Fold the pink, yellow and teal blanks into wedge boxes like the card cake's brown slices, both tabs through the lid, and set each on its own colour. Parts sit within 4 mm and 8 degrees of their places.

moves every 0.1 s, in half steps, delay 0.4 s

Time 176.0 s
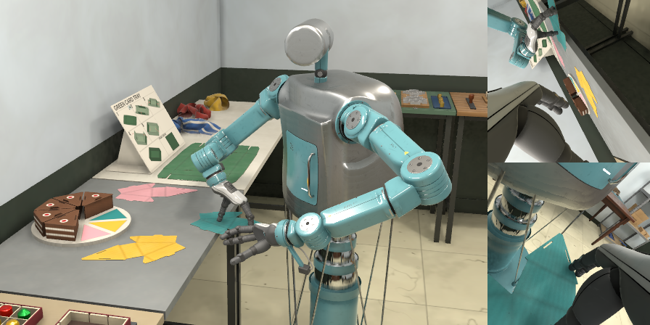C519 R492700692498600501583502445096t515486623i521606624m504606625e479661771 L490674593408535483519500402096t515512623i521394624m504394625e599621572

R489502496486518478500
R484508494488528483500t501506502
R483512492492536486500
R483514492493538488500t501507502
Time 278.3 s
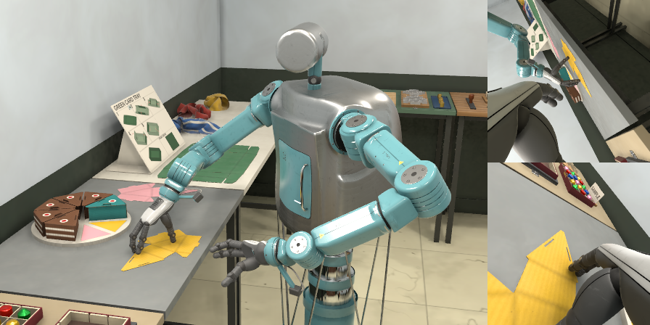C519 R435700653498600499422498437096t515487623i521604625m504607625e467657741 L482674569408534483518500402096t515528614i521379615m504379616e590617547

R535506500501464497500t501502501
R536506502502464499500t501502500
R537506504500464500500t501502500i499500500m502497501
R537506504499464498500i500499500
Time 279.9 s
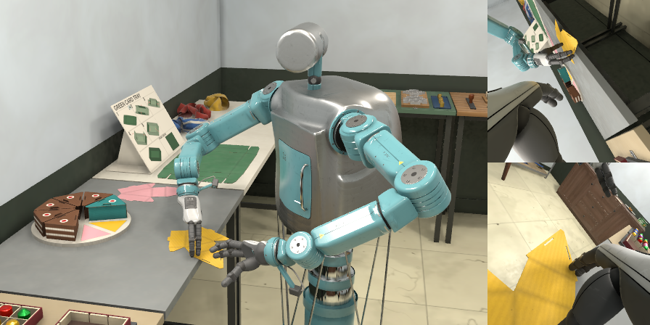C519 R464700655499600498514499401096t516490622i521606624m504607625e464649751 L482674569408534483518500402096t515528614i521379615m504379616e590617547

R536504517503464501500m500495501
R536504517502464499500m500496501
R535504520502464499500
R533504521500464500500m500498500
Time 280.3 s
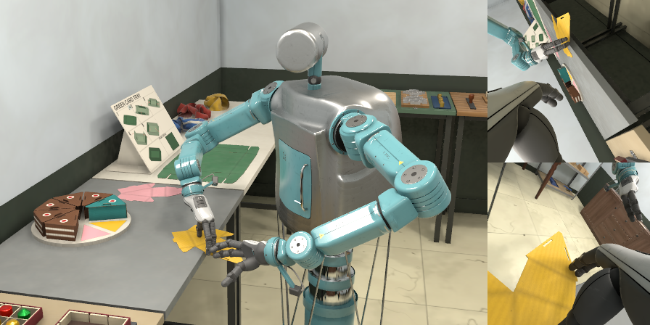C519 R471700658500600499539499408096t515489622i521606624m504606625e463648751 L482674569408534483518500402096t515528614i521379615m504379616e590617547

R531504521499464498500m500499500
R531504521499464498500
R530504520499468498500m500501500
R527504517499472498500
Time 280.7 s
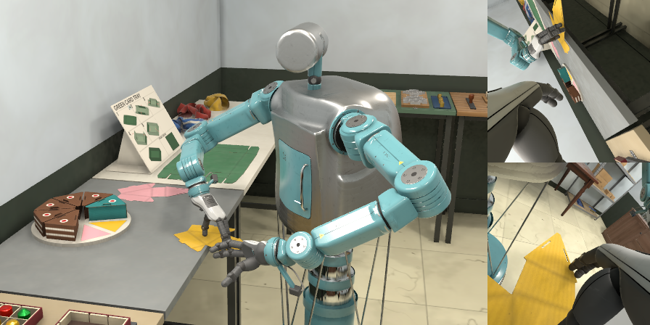C519 R477700661499600501559501419096t515490622i521606624m504604626e463648749 L482674569408534483518500402096t515528614i521379615m504379616e590617547

R516504511499482498500
R507504506m500501499
R503504503t502503501m500502499
hold
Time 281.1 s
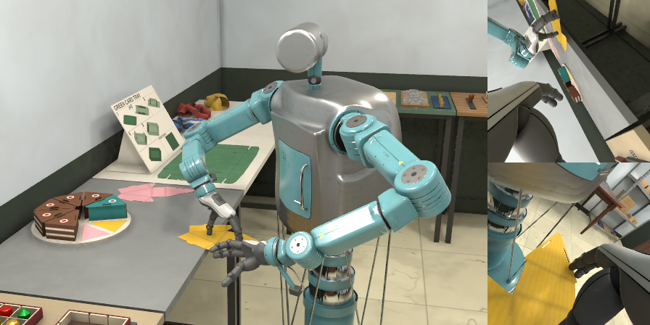C519 R484700666498600501579502439096t515490622i521606624m504604626e463648749 L482674569408534483518500402096t515528614i521379615m504379616e590617547

hold
Rt503503501
hold
hold
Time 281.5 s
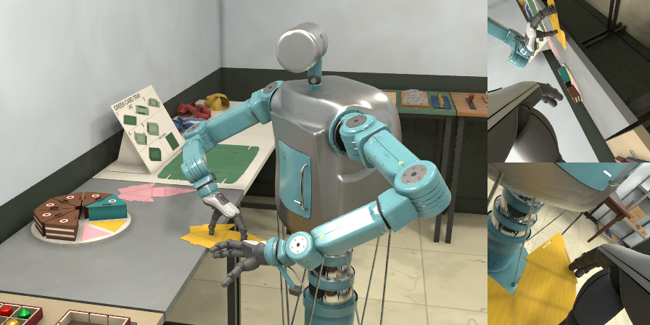C519 R486700667498600500584502445096t514490622i521606624m504605625e462648748 L482674569408534483518500402096t515528614i521379615m504379616e590617547

Rt504503501
hold
hold
Rt504503501
hold
Rt504503501
hold
Rt504503501
hold
Rt504503501
Rt504503501
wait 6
Rt503502500
hold
hold
hold
hold
hold
R498500501496504491500
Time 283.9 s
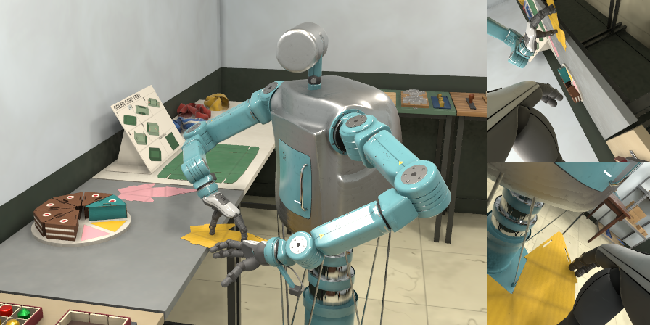C519 R486700667498600500584502445096t516490623i521606624m504606625e462648748 L482674569408534483518500402096t515528614i521379615m504379616e590617547

R494498501489510479500t502502500
R490500498486520478500
R489506494488530483500
R488510492492536486500t501503501
R488510492493536488500
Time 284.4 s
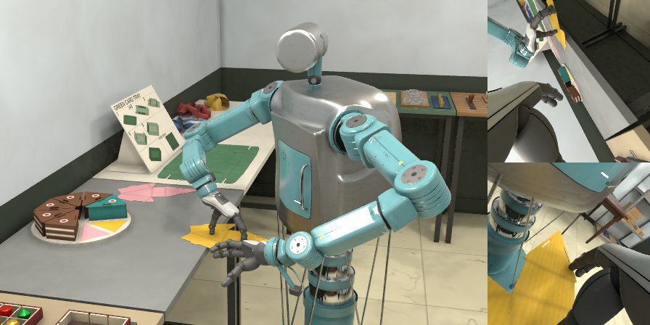C519 R486699667502600499583498444096t517490622i521606624m504606625e463648749 L482674569408534483518500402096t515528614i521379615m504379616e590617547

R487510495493536488500t501503501
R488508497492536486500
R488508497494538485500
R486508497494538485500
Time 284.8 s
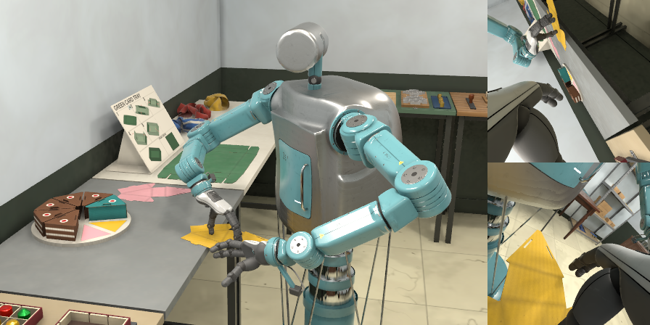C519 R484698665509599492570487430096t516489622i521606624m504606625e465649754 L483674569407534483518500402096t515528614i521379615m504379616e590617547

R486508497492536486500
R487510499492536486500
R487510499494536485500
R486512502494536485500
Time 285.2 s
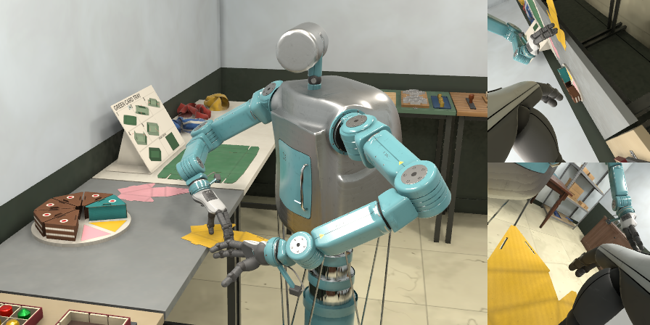C519 R480697663513598486546481413096t515490622i521606624m504606625e468649760 L482674569408534483518500402096t515528614i521379615m504379616e590617547

R486512502494538487500
R488512503496538486500t504501500
R489512505496536486500
R486512504497536488500t503500500
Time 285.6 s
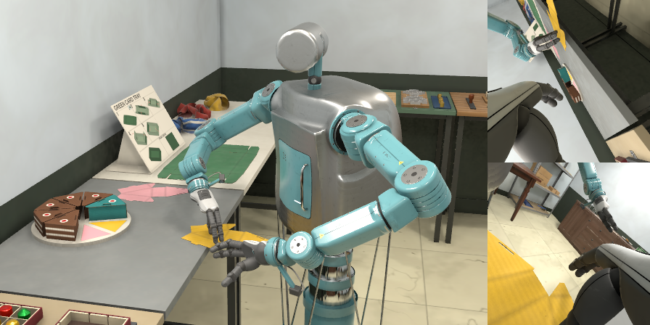C519 R476696662516597480521477405096t514491622i521606624m504606625e470650764 L483674569407534483518500402096t515528614i521379615m504379616e590617547

R485512505497536488500
R485512506498536490500
R490512507499528492500t500500501
Rt498500500
